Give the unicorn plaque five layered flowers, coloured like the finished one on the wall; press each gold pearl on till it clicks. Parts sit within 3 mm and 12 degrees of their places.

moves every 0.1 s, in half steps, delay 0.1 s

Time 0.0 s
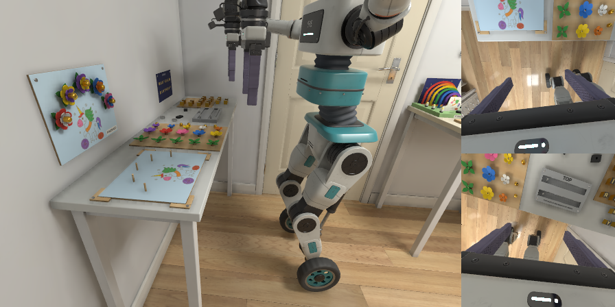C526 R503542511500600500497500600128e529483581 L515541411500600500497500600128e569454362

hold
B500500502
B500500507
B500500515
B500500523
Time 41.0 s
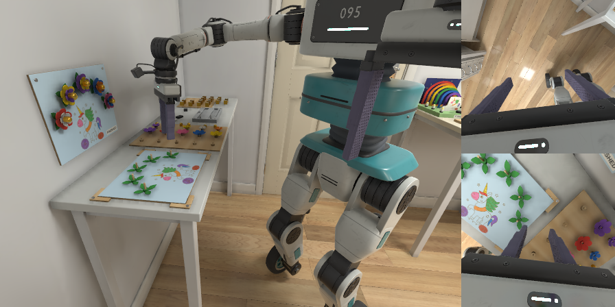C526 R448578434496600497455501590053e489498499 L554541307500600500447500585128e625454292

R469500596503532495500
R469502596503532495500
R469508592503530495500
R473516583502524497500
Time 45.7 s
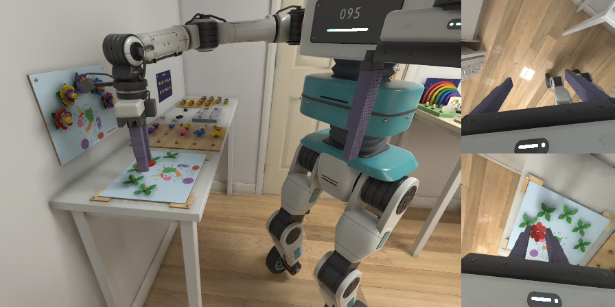C526 R449579371501600500485500599035e483501437 L554541307500600500447500585128e625454292

R501526472
R498516492
R498506499500500500508
hold
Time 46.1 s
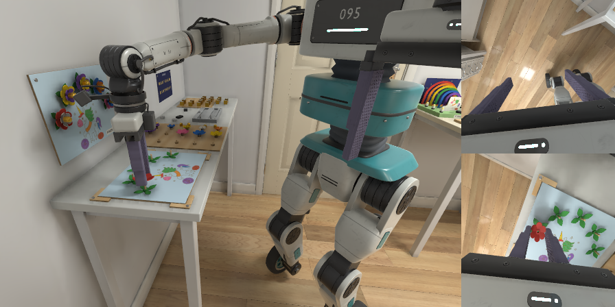C526 R449582367500600500485500599035e485503432 L554541307500600500447500585128e625454292

hold
hold
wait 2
R500504500
R500508500
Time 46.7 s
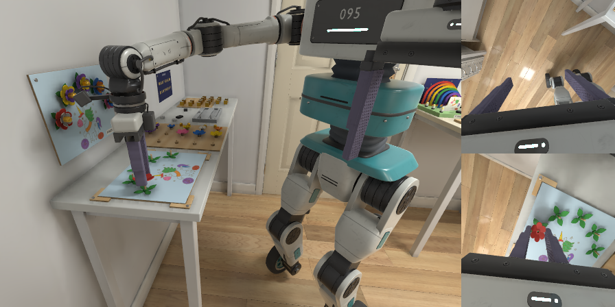C526 R449582367500600500485500599034e485503432 L554541307500600500447500585128e625454292

R500512500
R498514499
R500520500
R499528502500500500518
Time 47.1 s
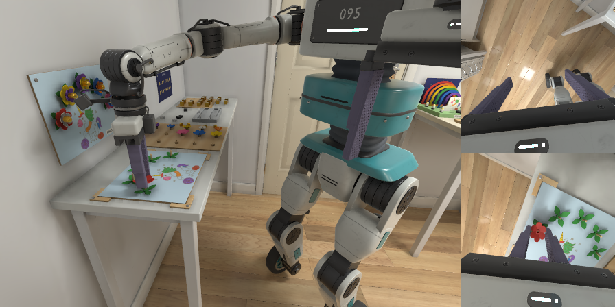C526 R449584367500600500485500599035e485504432 L554541307500600500447500585128e625454292

R499518502
R500506500
hold
hold
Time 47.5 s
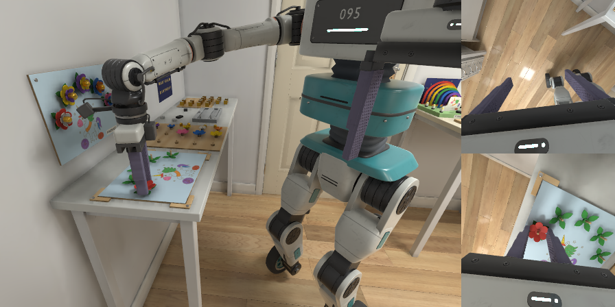C526 R449588367500600500485500599053e486506431 L554541307500600500447500585128e625454292

hold
R500496500
R500484500
R502468504
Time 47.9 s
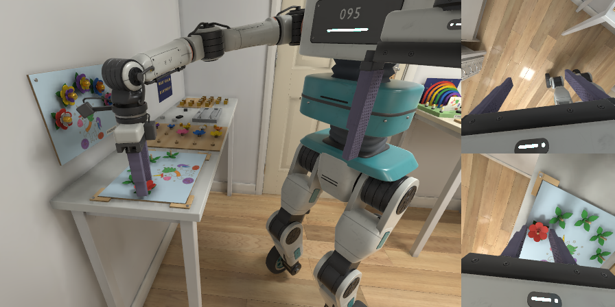C526 R449587367500600500485500599053e486505431 L554541307500600500447500585128e625454292

R511452524500496500500
R521446549500494500500
R531462574500494500500
R540482590500492500500
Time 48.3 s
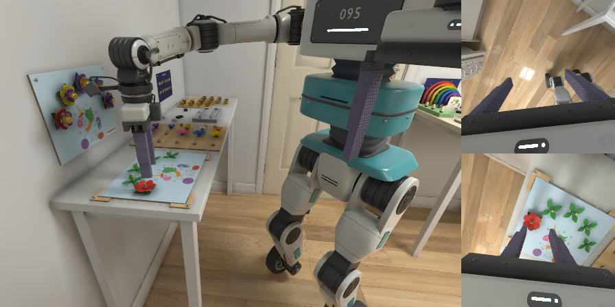C526 R452577374499600500482500598053e482501441 L554541307500600500447500585128e625454292

R543496596501490498500
R543500596501490498500
R543502596501490498500
R544502597502492497500
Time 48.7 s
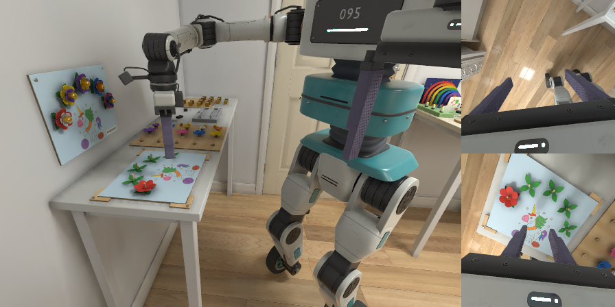C526 R463576398499600499474500597053e480498471 L554541307500600500447500585128e625454292

R544502597502492497500
R543502596501490498500
R543502596501490498500
R543502596501492498500
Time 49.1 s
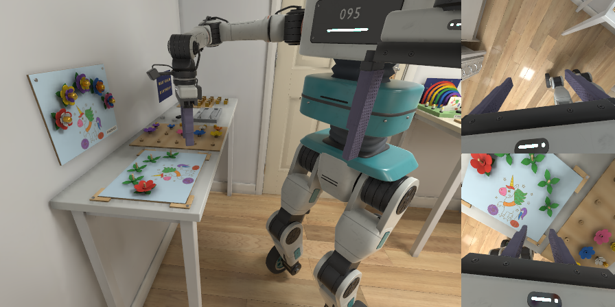C526 R471576416499600499468500595053e484498487 L554541307500600500447500585128e625454292

R543502596501492498500
R543502596501490498500
R543500596501490498500
R542502594503492499500
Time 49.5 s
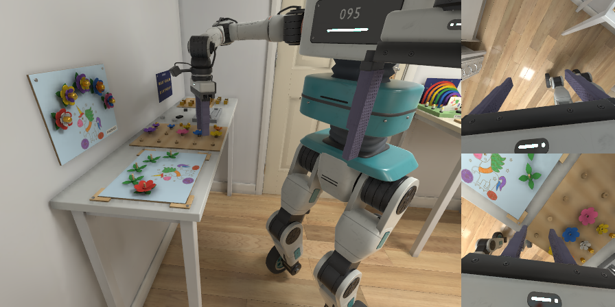C526 R480576438499600499462501592053e495497508 L554541307500600500447500585128e625454292

R540514590503492499500
R535524579501492498500
R523530553
R511530524
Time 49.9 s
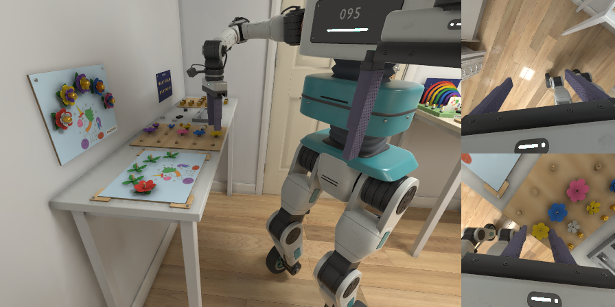C526 R488580456500600499457500590053e512494524 L554541307500600500447500585128e625454292

R503518507
R501506503
hold
hold
R499512497
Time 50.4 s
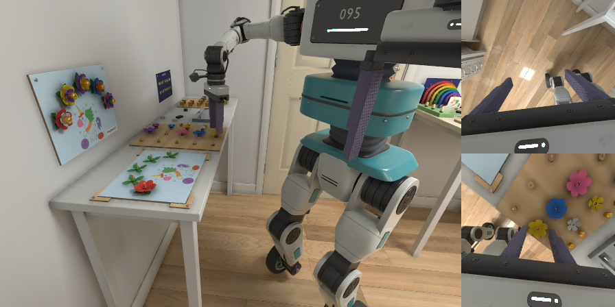C526 R489583458500600500456500590053e514494525 L554541307500600500447500585128e625454292

R499522497
R499522497
R498516499
R500508500
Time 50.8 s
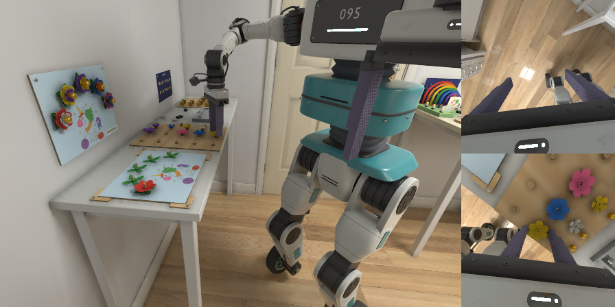C526 R489587457500600500456500590053e512495524 L554541307500600500447500585128e625454292

hold
R500500500
R500500500500500500497
hold
hold
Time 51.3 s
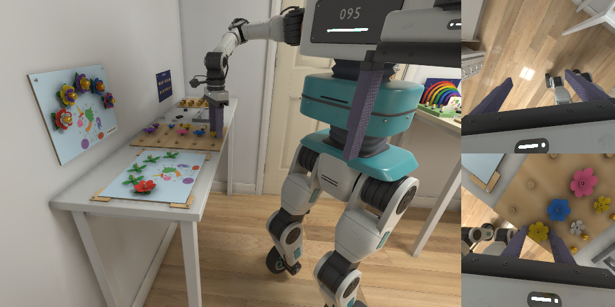C526 R489588457500600500456500590053e512495524 L554541307500600500447500585128e625454292

R500500500500500500496
R500500500500500500497
hold
R500500500500500500497
hold
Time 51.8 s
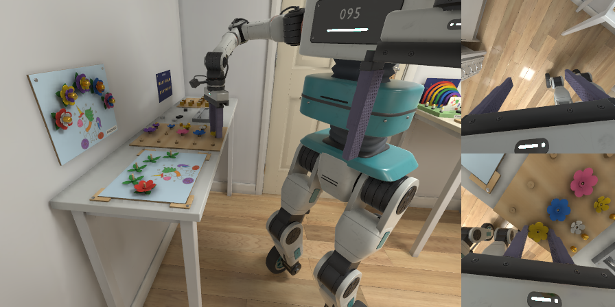C526 R489588457500600500456500590046e512495524 L554541307500600500447500585128e625454292

R500498500
R500484500500500500497
R496466495
R481452471500504500500
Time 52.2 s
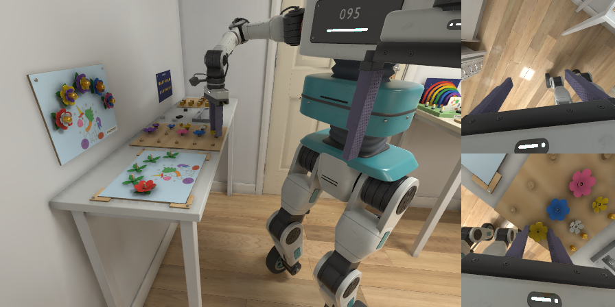C526 R489585457500600500457500590044e512495524 L554541307500600500447500585128e625454292

R465448444500508500497
R452464424500510500500e427506439
R445486412500510500500e421506423
R441496407500510500497e423504413
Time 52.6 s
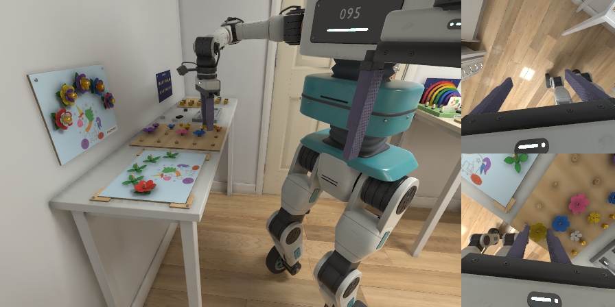C526 R479576441500600500463500593041e499496513 L554541307500600500447500585128e625454292

R441500407500508500500e433502412
R440500409499508502500
R440500409499510502497
R442500408499510502500
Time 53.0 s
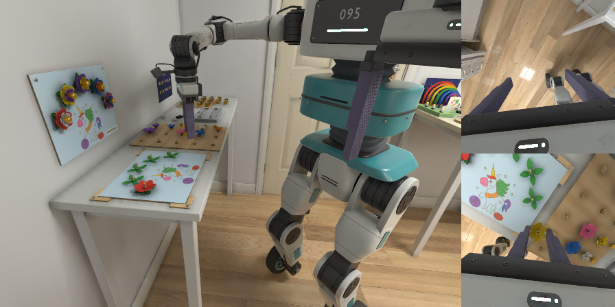C526 R466576421501600500470500595038e486497492 L554541307500600500447500585128e625454292

R441500407499510502500
R441500407499510502500
R440502409499510502497
R440502409499510502496
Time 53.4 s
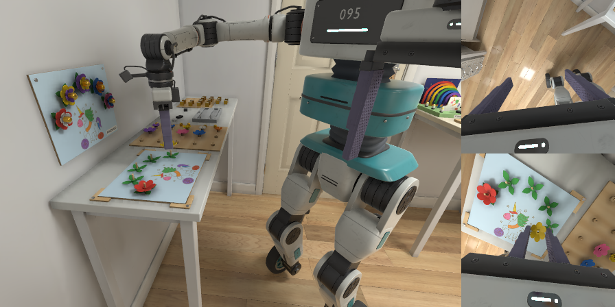C526 R453576400501600501477500597036e479498469 L554541307500600500447500585128e625454292

R441502410499508502508
R444508417498508503508
R447516423498508503500
R460524444499506502508
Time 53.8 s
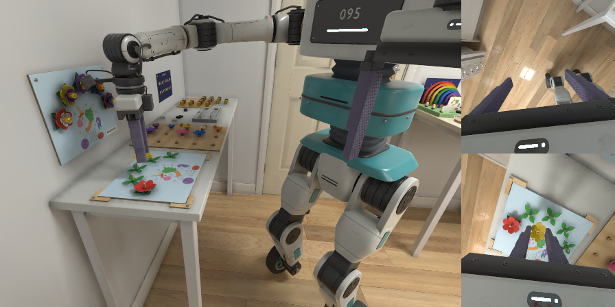C526 R441578382501600500484500599034e481501444 L554541307500600500447500585128e625454292

R477530469
R489524491500500504508
hold
hold
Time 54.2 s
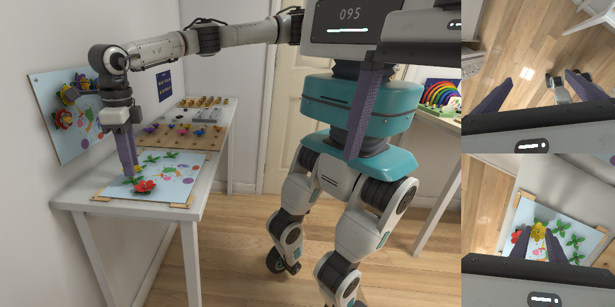C526 R438582377500600500485500599035e483503436 L554541307500600500447500585128e625454292

hold
hold
hold
R498504499
R497508498
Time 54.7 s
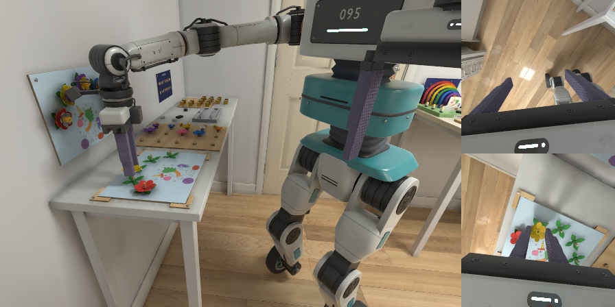C526 R438582378500600500485500599034e483503437 L554541307500600500447500585128e625454292

R498512499
R499514502
R499522502
R500530500500500500518
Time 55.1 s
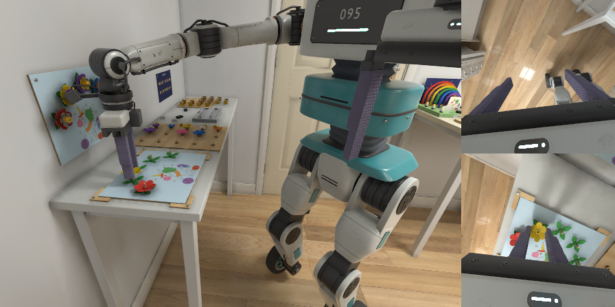C526 R438585377499600500485500599036e484504436 L554541307500600500447500585128e625454292

R500520500
hold
hold
hold
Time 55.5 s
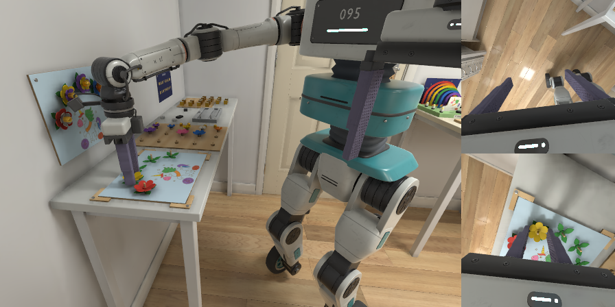C526 R438588378499600500485500599053e484506435 L554541307500600500447500585128e625454292

hold
R500496500
R500484500
R500468504
R499450528500504500500
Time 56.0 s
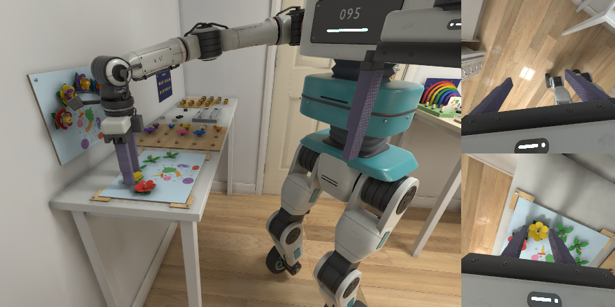C526 R438586378499600500485500599053e484504436 L554541307500600500447500585128e625454292

R498444556500508500500
R493462581500512500500
R490486596500516500500
R490498605500516500500
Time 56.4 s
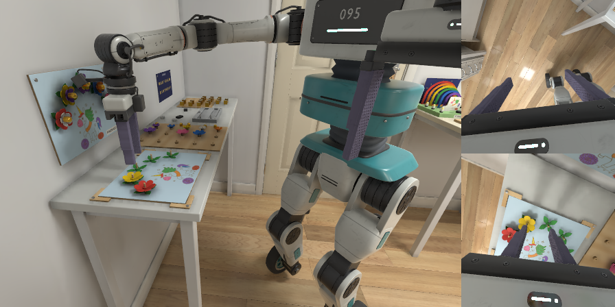C526 R436576391498600500492500600053e479500456 L554541307500600500447500585128e625454292

R487500606500516500500
R485500605500516500500
R484500602502516501500e511490579
R483502603502516501500e515490574
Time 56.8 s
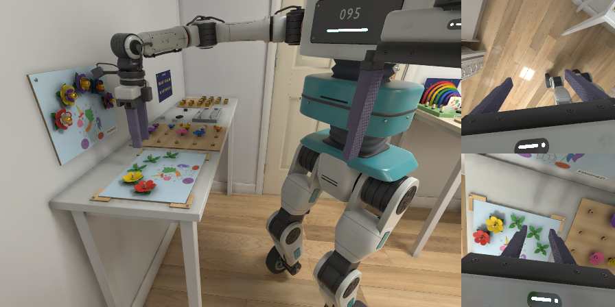C526 R434576415497600500504500600053e481498476 L554541307500600500447500585128e625454292

R481500604502514501500e518494568
R479500603502514501500e519494562
R477500602500516500500
R476500601500516500500
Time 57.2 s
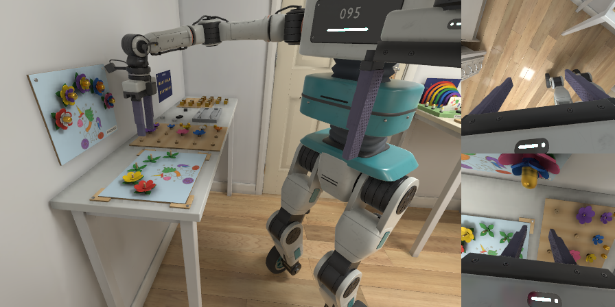C526 R430576435496600501514500599053e484497488 L554541307500600500447500585128e625454292

R474502600501516503500
R472512596501514503500
R475524586502512501500
R482530557502508501500
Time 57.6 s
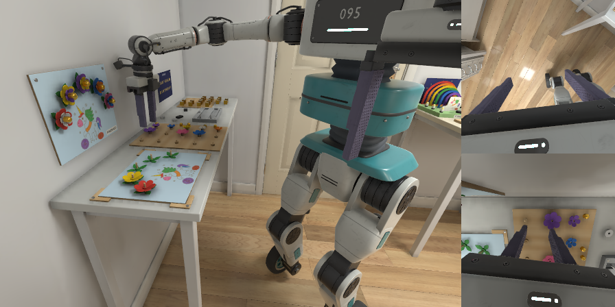C526 R423578459495600501527500596053e489498499 L554541307500600500447500585128e625454292

R491530525
R497518508
R499506502
hold
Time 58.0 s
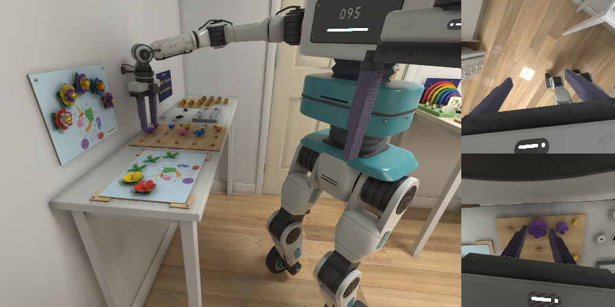C526 R422583465495600501529500596053e489499499 L554541307500600500447500585128e625454292

hold
R500512500
R498524499
R498524499
R501516498
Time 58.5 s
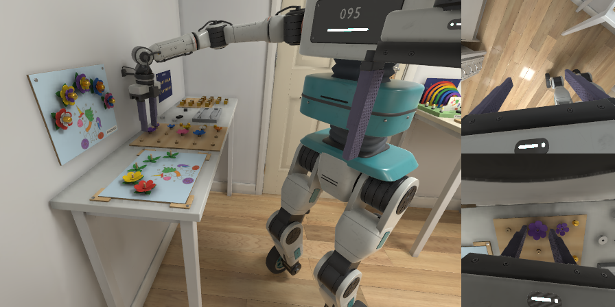C526 R421586465495600502529500596053e489500498 L554541307500600500447500585128e625454292

hold
R500502500
hold
R498500499500500500497
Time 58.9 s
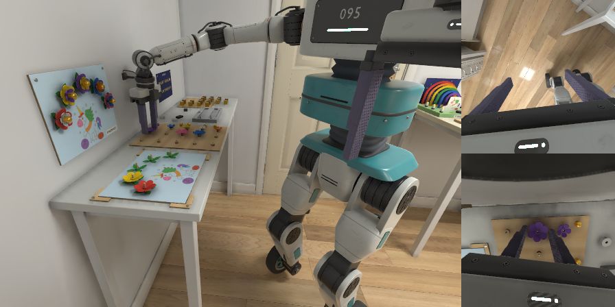C526 R422588465495600502529500596053e489501498 L554541307500600500447500585128e625454292

R500500500500500500496
hold
hold
hold
R500500500500500500497
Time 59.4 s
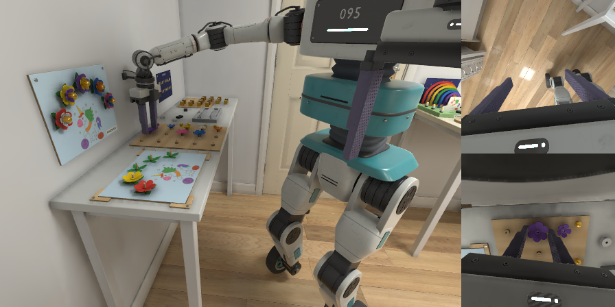C526 R422588465495600502529500596049e489501498 L554541307500600500447500585128e625454292

hold
R500500500500500500497
R500492500
R500478500
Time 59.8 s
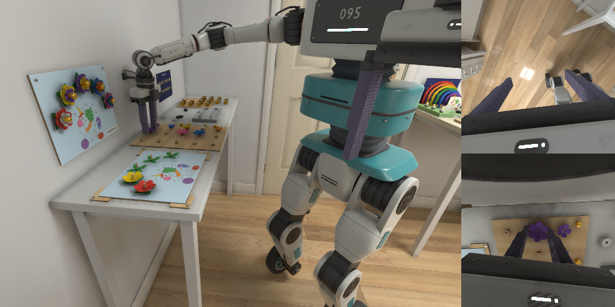C526 R422588465495600502529500596045e489501498 L554541307500600500447500585128e625454292

R505462484500506500497
R513450461500512500500
R519454436500518500500
R524474418500522500497
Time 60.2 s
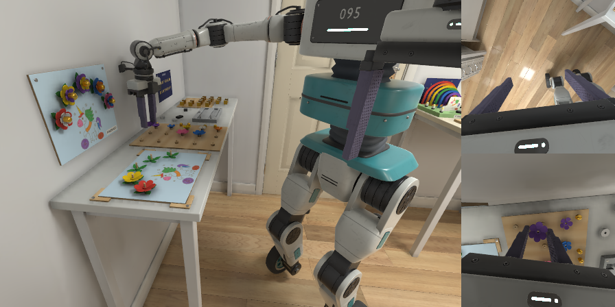C526 R423579459495600502535500594043e489498499 L554541307500600500447500585128e625454292

R526490407500522500496
R524498404498522499508e476494452
R522500403498524499508e476496444
R521500401500524500500
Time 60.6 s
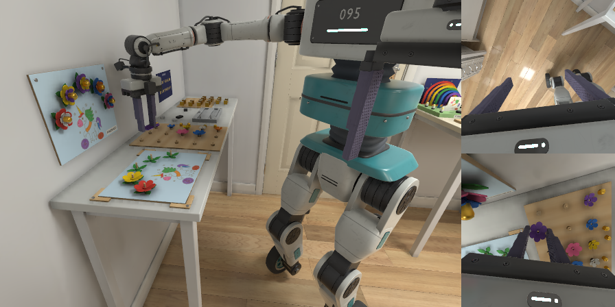C526 R429577436495600503553500585040e484497488 L554541307500600500447500585128e625454292

R519500403500522500508
R517500404498522499500
R513500402498524499500
R512500401499524502508
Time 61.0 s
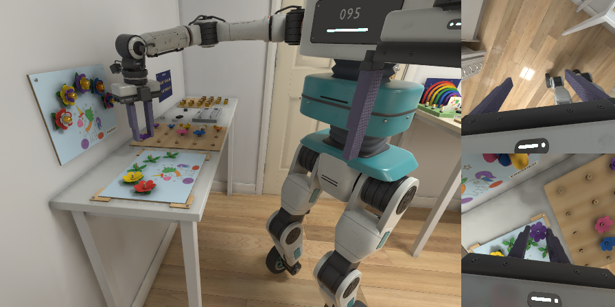C526 R433577414497600503567500574038e480498471 L554541307500600500447500585128e625454292

R510506404499522502500
R506514409500520500500
R503520428500514500508
R500526460
